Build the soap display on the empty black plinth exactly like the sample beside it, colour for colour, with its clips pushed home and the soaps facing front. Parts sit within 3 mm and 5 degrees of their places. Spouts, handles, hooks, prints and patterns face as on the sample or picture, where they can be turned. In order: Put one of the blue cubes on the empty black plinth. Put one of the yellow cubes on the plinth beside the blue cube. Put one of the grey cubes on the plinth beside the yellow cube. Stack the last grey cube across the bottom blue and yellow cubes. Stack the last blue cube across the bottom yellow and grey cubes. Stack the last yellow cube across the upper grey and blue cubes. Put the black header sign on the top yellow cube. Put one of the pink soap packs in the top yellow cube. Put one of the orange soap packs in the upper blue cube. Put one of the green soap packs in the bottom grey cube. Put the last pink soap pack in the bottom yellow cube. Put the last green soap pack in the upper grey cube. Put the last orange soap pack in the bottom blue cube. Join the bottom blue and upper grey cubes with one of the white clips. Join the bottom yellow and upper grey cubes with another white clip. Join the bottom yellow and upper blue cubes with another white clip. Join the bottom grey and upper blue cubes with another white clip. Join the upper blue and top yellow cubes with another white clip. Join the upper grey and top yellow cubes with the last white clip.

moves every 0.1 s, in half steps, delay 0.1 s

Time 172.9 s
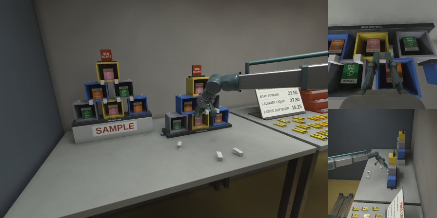C516 R545567458481579559405500469017e576519410

R506502517
R497502514502502501500
R484502507502544501500
R478502502500568500500
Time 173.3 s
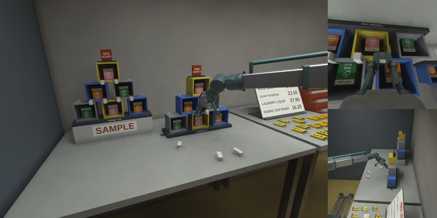C516 R546567459475579556409500459017e581519413

R481502504
R495502507500504500500
R505502508502466501500
R511502511502454501500
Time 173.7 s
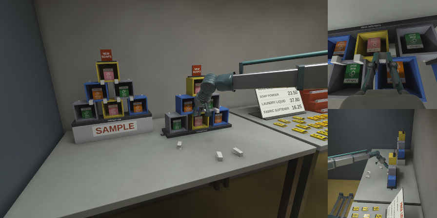C516 R543567459487579560402500479017e570519411

R507502509
R500502506500496500500
R493502506500516500500
R489502506500526500500
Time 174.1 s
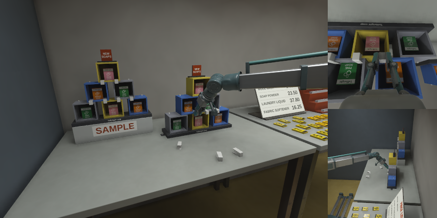C516 R545567460478579558406500465017e577519412

hold
R495502509502502501500
R499504508502492501500
R500504504502490501500
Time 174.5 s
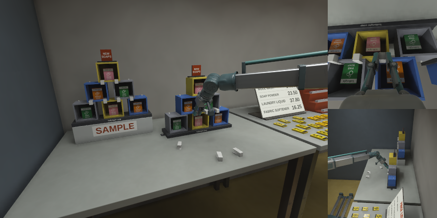C516 R544567460483579559404500473017e573519412

R502504501
R501502498
R501502498
R501500498
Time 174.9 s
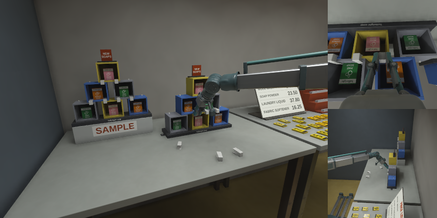C516 R544567460481579559405500470017e575519412

hold
hold
R500500500500500500510
hold
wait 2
